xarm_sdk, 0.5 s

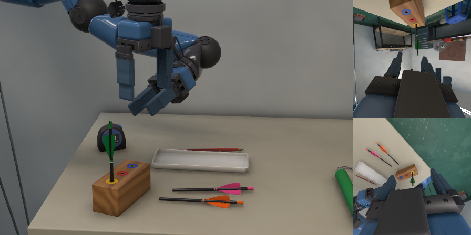R 664 8 284, 0 0 -100, 0 -100 0, 94. L 545 139 191, -7 -91 -41, 95 -18 23, 52. Camera 1335 -779 558, -58 76 -31, 79 61 1
right.set_servo_cartesian([663.9, 7.6, 283.6, 180.0, 0.0, 0.0])
right.set_gripper_position(850)
left.set_servo_cartesian([544.8, 139.1, 190.7, 150.1, 61.9, 52.3])
left.set_gripper_position(469)

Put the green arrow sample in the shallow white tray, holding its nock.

right.set_servo_cartesian([663.4, 7.2, 284.1, 180.0, 0.0, 0.0])
left.set_servo_cartesian([555.2, 95.0, 203.4, 167.3, 77.3, 75.9])
